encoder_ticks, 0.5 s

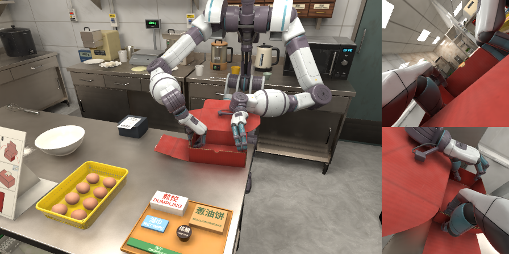R joints 71 32 -59 79 83 -79 -50, 708 -116 823, -14 -17 -98, 2 98 -17, 0, tips 19 46 153, 30 63 154, 6 66 153. L joints 51 30 -61 108 -30 -81 68, 735 107 865, 53 30 -79, -81 -8 -58, 67, tips 22 -18 154, 30 -96 155, 5 -115 153. Torso joints 505. Base. Camera 1638 207 1464, -82 -30 -49, -33 94 -2
2859,2410,1377,2941,2990,1144,1475,0,19,46,153,30,63,154,6,66,153,2624,2393,1360,3271,1704,1130,2825,67,22,-18,154,30,-96,155,5,-115,153,505,0,0,2048

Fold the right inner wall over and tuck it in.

2857,2409,1376,2933,2990,1146,1468,1,23,67,146,30,55,150,6,62,151,2668,2319,1455,3258,1915,964,2732,70,22,-12,154,30,-103,155,6,-99,155,503,0,0,2048
